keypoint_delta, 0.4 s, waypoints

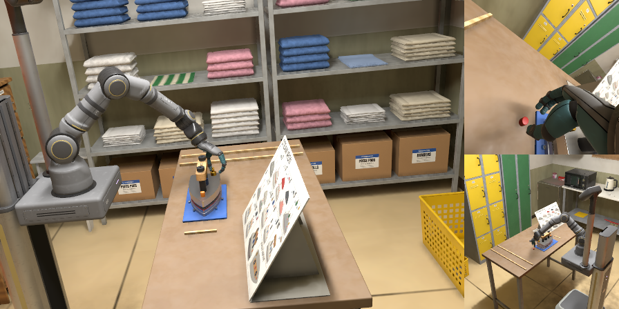R -122 671 1594, -1 100 0, 87 1 -49, 30, tips 13 18 105, 20 61 105, 6 60 105. Base. Camera 728, -3 36 93, 100 9 0

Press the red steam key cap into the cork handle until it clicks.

R499503500506500498498499503t500500499i500499500m500499500 B500500500
